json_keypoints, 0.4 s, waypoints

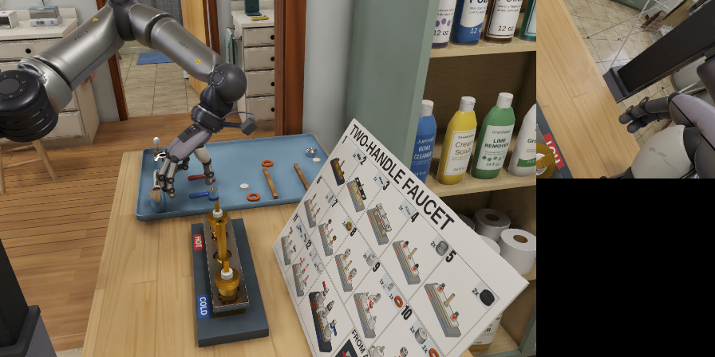R -4 -435 1021, 0 -1 -100, -33 95 0, 62, tips 12 2 105, 20 77 106, 5 77 105, -9 34 56. Base. Camera -715 -450 1438, 85 -16 -50, -19 -98 -1
{"arm": {"points": [-3.7, -434.2, 1141.0, 9.1, -473.5, 1021.1, -17.5, -396.3, 1020.8], "thumb": [12.2, 2.5, 104.8], "index": [19.8, 76.6, 105.5], "middle": [5.3, 76.9, 105.2], "ring": [-8.6, 33.9, 55.9]}, "base": [0.0, 0.0, 0.000]}

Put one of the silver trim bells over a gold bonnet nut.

{"arm": {"points": [174.7, -399.3, 1100.5, 196.2, -434.2, 980.6, 152.7, -364.7, 980.5], "thumb": [12.3, 2.3, 104.8], "index": [19.8, 76.8, 105.5], "middle": [5.3, 77.1, 105.3], "ring": [-8.6, 34.0, 55.4]}, "base": [0.0, -0.2, 0.000]}
